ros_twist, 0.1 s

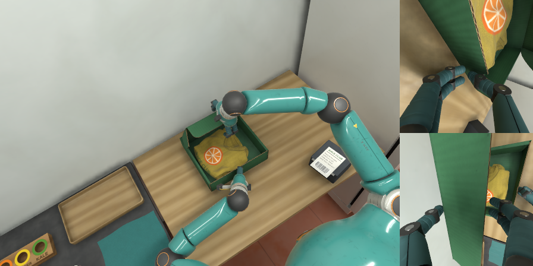R 629 -4 273, 45 -2 -89, -89 4 -45, 85, tips 0 -51 146, 12 50 147, -12 51 147. L 503 15 44, 56 -43 -71, 56 -44 71, 4, tips 0 11 145, 12 -10 146, -12 -10 147. Base. Camera 53 297 1189, 52 -19 -83, -53 -83 -15

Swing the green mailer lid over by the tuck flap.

right_twist: {linear: {x: 0.019, y: -0.002, z: 0.001}, angular: {x: 0.02, y: -0.04, z: 0.00}}
right_gripper: {position: 0.085}
right_thumb: {thumb_x: 0.000, thumb_y: 0.000, thumb_z: 0.000}
right_index: {index_x: 0.000, index_y: 0.000, index_z: 0.000}
right_middle: {middle_x: 0.000, middle_y: 0.000, middle_z: 0.000}
left_twist: {linear: {x: 0.028, y: 0.000, z: -0.002}, angular: {x: 0.00, y: 0.00, z: 0.00}}
left_gripper: {position: 0.004}
left_thumb: {thumb_x: 0.000, thumb_y: 0.000, thumb_z: 0.000}
left_index: {index_x: 0.000, index_y: 0.000, index_z: 0.000}
left_middle: {middle_x: 0.000, middle_y: 0.000, middle_z: 0.000}
cmd_vel: {linear: {x: 0.000, y: 0.000}, angular: {z: 0.00}}
